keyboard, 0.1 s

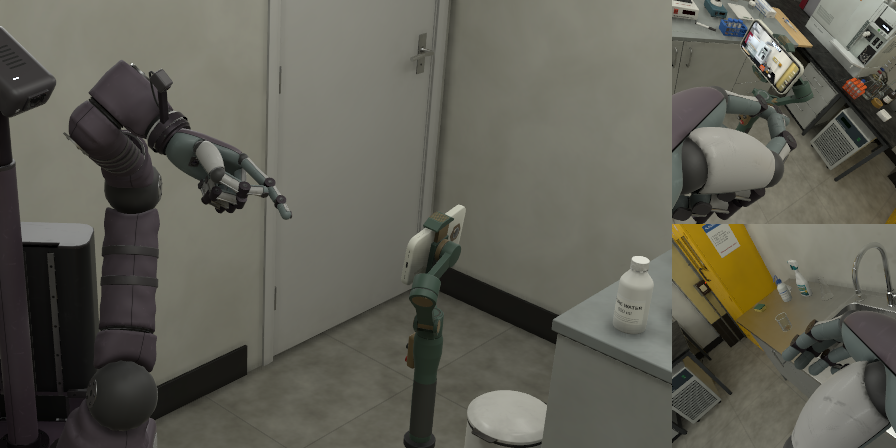R -560 691 1219, 87 49 -7, -11 6 -99, 114, tips 15 -24 137, 21 109 141, 4 109 141, -13 110 136, -28 111 118. L -116 626 1359, 25 48 -84, -91 -18 -38, 0, tips 35 -89 106, 30 -118 140, 5 -32 67, -9 -29 61, -21 -30 56. Camera 2157, 2 42 91, 100 -4 0

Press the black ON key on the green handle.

L> d7 f14 w6 q1 j1
